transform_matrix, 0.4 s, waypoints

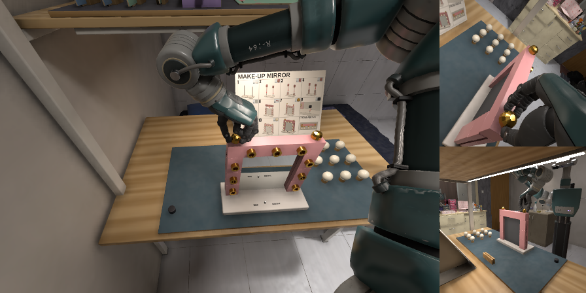R 441 -165 290, -1 -1 -100, -20 -98 1, 19, tips 13 29 124, 24 63 125, 5 61 125, -10 42 56, -22 42 51. Base. Head -17 45. Camera 131 -25 592, 68 -21 -71, -29 -96 0
matrix: 0.980 -0.201 -0.006 0.441 -0.201 -0.980 -0.007 -0.165 -0.005 0.008 -1.000 0.290; gripper: 0.019; thumb: 0.013 0.029 0.124; index: 0.024 0.063 0.125; middle: 0.005 0.061 0.125; ring: -0.010 0.042 0.056; little: -0.022 0.042 0.051
base: 0.000 0.000 0.000
head: -0.299 0.780

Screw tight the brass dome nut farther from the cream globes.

matrix: 0.897 0.441 -0.001 0.441 0.441 -0.897 0.003 -0.165 0.000 -0.003 -1.000 0.303; gripper: 0.025; thumb: 0.014 0.025 0.124; index: 0.024 0.069 0.125; middle: 0.005 0.068 0.125; ring: -0.010 0.042 0.057; little: -0.021 0.041 0.052
base: 0.000 0.000 -0.001
